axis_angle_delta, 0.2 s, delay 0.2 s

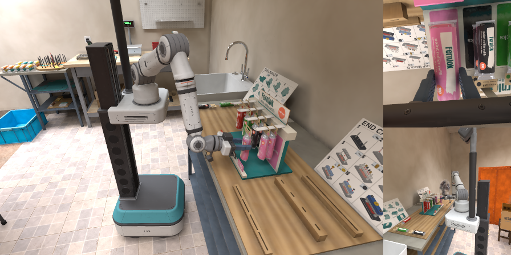R 551 -391 973, 97 18 -17, -18 98 1, 36. Base. Camera 316 -1125 1491, 0 86 -51, 100 -1 -1

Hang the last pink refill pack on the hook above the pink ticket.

position: 0.5 0.1 -0.1; rotation: -0.73 -0.53 -0.43 0.3; gripper: 3.3
base: 0.0 0.0 0.0
